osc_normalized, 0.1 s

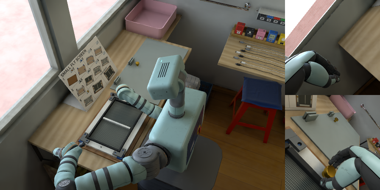R 404 -298 58, 0 0 -100, 2 -100 0, 35, tips 12 15 105, 18 63 105, 3 63 105. L 518 251 126, 9 0 -100, -100 1 -9, 0, tips 12 -35 104, 18 -42 105, 4 -41 105. Base. Camera -140 699 1384, 28 -60 -75, -91 -42 0

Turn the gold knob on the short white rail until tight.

[-0.012, -0.005, -0.002, 0.000, 0.000, 0.000, 0.14, 0.000, 0.000, 0.000, 0.000, 0.000, 0.000, 0.000, 0.000, 0.000, 0.000, 0.000, 0.000, 0.000, 0.000, 0.000, 1.00, 0.000, 0.000, 0.000, 0.000, 0.000, 0.000, 0.000, 0.000, 0.000, 0.000, 0.000, 0.000]
